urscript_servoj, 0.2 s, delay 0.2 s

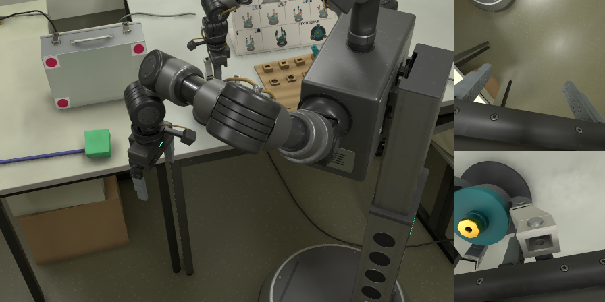R joints 88 30 -119 71 -61 8 -86, 599 -327 111, 0 0 -100, 63 -78 0, 15. L joints -3 135 13 122 -67 41 137, 359 455 483, 0 0 -100, 0 100 0, 110. Torso joints 773. Base. Camera -198 1213 1494, 31 -63 -71, -91 -42 -3
servoj([1.5414, 0.5174, -2.0762, 1.2306, -1.0715, 0.1409, -1.4939]) # right
rq_move(221) # right
servoj([-0.0586, 2.3577, 0.2203, 2.1299, -1.1747, 0.7088, 2.3938]) # left
rq_move(0) # left
set_torso([0.773])
set_base([0.000, 0.000, 0.0000])

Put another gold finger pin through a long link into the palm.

rq_move(190) # right
set_base([0.000, 0.000, -0.0003])
